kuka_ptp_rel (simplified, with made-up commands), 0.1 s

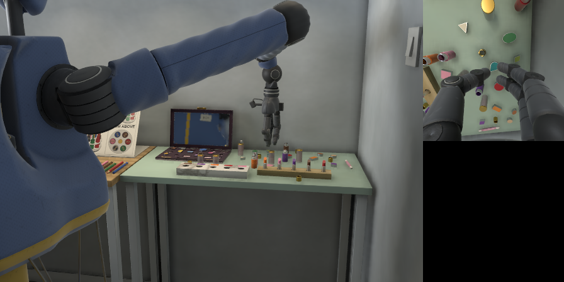R joints 114 35 -121 81 -76 22 126, 895 -328 71, 0 1 -100, 99 12 0, 12, tips 0 -18 176, 15 16 178, -15 17 178. Torso joints 488. Base. Camera -599 -966 459, 83 51 -24, 52 -86 -1

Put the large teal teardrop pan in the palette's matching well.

PTP_REL {A1 -0.03, A2 0.00, A3 0.01, A4 -0.10, A5 -0.01, A6 -0.03, A7 0.12}
GRIP(12.0)
